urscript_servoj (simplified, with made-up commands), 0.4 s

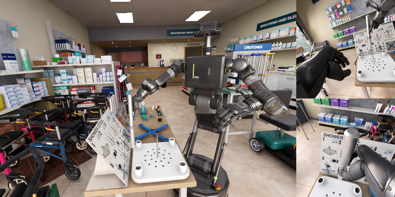R joints 59 21 -51 78 16 -79 101, 672 -152 268, 40 34 -85, 64 -77 0, 17, tips 15 27 125, 24 59 126, 6 59 125, -10 43 56, -22 42 51. L joints 8 40 1 114 72 -54 -6, 468 226 269, 26 -50 -82, -83 32 -46, 11, tips 15 -34 125, 21 -60 125, 4 -60 125, -12 -61 122, -28 -63 110. Torso joints 363. Base. Camera 1100 361 552, -72 -64 -26, -66 75 -4
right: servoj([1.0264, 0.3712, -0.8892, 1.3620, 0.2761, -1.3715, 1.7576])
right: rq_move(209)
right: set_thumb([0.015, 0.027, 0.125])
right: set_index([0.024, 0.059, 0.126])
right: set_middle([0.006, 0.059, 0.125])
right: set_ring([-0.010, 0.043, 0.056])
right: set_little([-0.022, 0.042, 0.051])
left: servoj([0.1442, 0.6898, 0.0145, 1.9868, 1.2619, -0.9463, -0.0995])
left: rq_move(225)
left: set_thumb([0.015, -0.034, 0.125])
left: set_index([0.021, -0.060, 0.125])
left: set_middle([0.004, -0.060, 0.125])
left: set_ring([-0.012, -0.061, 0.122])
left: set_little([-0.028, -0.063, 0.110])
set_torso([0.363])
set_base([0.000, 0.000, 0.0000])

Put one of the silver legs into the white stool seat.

right: servoj([1.1496, 0.1236, -0.9094, 0.9352, 0.3133, -1.1086, 1.5821])
right: rq_move(249)
right: set_thumb([0.018, 0.041, 0.121])
right: set_index([0.022, 0.049, 0.122])
right: set_middle([0.006, 0.055, 0.124])
right: set_ring([-0.011, 0.042, 0.056])
left: servoj([0.1425, 0.6899, 0.0160, 1.9884, 1.2633, -0.9459, -0.0997])
left: rq_move(224)
left: set_thumb([0.015, -0.033, 0.125])
left: set_index([0.021, -0.060, 0.126])
left: set_ring([-0.012, -0.062, 0.122])
set_base([0.000, 0.000, -0.0002])
